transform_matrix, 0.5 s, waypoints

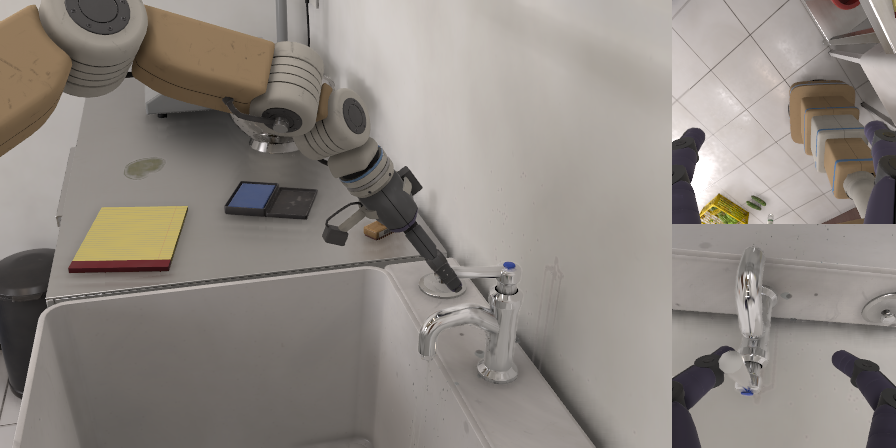R 542 -617 1098, 34 -46 -82, 79 61 -1, 78, tips 0 -47 146, 0 48 147. L 453 280 1271, 0 0 -100, 0 -100 0, 126, tips 0 75 146, 0 -74 147. Camera -272 -814 1572, 83 34 -45, 38 -93 0
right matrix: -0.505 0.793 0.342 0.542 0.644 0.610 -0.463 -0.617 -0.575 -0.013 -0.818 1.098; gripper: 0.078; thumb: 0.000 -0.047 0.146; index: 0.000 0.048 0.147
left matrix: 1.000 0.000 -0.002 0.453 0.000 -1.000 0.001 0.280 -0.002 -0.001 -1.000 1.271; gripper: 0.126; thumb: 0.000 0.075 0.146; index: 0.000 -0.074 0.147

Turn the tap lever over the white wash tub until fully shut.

right matrix: -0.506 0.789 0.349 0.547 0.643 0.615 -0.457 -0.611 -0.575 -0.007 -0.818 1.099; gripper: 0.065; thumb: 0.000 -0.032 0.147; index: 0.000 0.055 0.147
left matrix: 1.000 -0.001 -0.002 0.453 -0.001 -1.000 0.003 0.279 -0.002 -0.003 -1.000 1.272
